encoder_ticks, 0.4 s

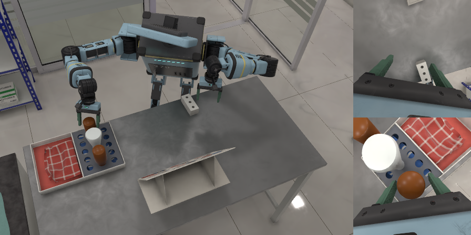R joints 129 59 -85 99 79 -81 41, 609 -351 979, 44 0 -90, -1 -100 0, 82. L joints 150 57 -88 128 109 -97 73, 399 235 1042, 18 0 -98, 0 -100 0, 95. Torso joints 347. Base. Camera 1581 162 2361, -62 -4 -79, -12 99 4
3517,2722,1077,3173,2947,1131,2509,82,3758,2699,1044,3509,3286,941,2875,95,347,0,0,2048

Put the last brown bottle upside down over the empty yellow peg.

3615,2734,1113,3197,3017,1021,2513,82,3760,2698,1045,3508,3289,939,2875,95,345,0,0,2048
